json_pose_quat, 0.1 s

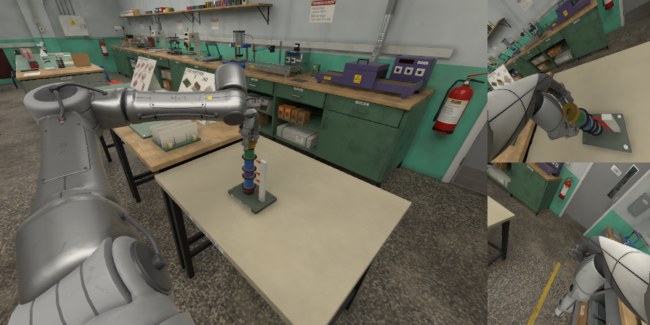R 577 -311 1108, 0 0 -100, 100 0 0, 104, tips 9 -10 133, 25 112 135, 7 113 135, -11 113 131. L 553 542 983, -1 -1 -100, -87 -49 1, 45, tips 14 -20 134, 26 -81 135, 7 -82 135, -11 -43 71. Base. Head 49 32. Camera 112 68 1309, 56 64 -53, 75 -66 0
{"right": {"position": [0.577, -0.311, 1.108], "rotation": [0.001, -0.707, -0.707, 0.001], "gripper": 0.104, "thumb": [0.009, -0.010, 0.133], "index": [0.025, 0.112, 0.135], "middle": [0.007, 0.113, 0.135], "ring": [-0.011, 0.113, 0.131]}, "left": {"position": [0.553, 0.542, 0.983], "rotation": [0.008, 0.864, -0.503, -0.001], "gripper": 0.045, "thumb": [0.014, -0.020, 0.134], "index": [0.026, -0.081, 0.135], "middle": [0.007, -0.082, 0.135], "ring": [-0.011, -0.043, 0.071]}, "base": [0.000, 0.000, 0.000], "head": [0.852, 0.553]}

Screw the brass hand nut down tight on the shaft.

{"right": {"position": [0.578, -0.310, 1.107]}, "left": {"position": [0.555, 0.543, 0.984], "rotation": [-0.001, 0.948, -0.317, -0.003], "gripper": 0.036, "thumb": [0.014, -0.024, 0.134], "index": [0.026, -0.076, 0.135], "middle": [0.007, -0.077, 0.135]}, "head": [0.849, 0.554]}
